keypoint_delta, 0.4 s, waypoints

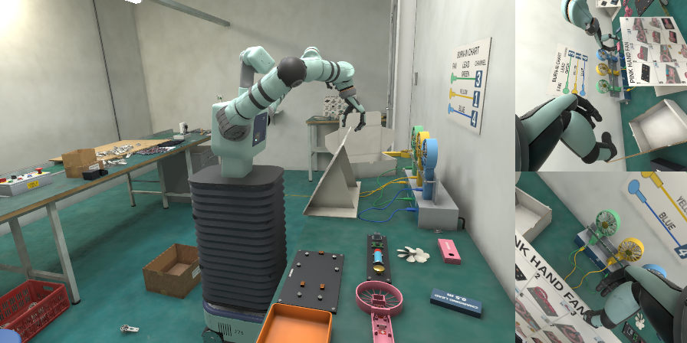R 350 185 1233, -32 94 11, 89 34 -29, 35, tips 13 15 104, 18 63 105, 4 63 105. L 373 52 1592, 38 90 19, -44 0 90, 13, tips 14 -22 90, 14 -57 92, 6 -37 62. Base. Camera 485, -2 27 96, 100 7 0

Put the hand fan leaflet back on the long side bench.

R467494513563529477560498478t500500500i500500500m500500500 L500500500498500504502500496t499500500i500500500m500500500 B500500500
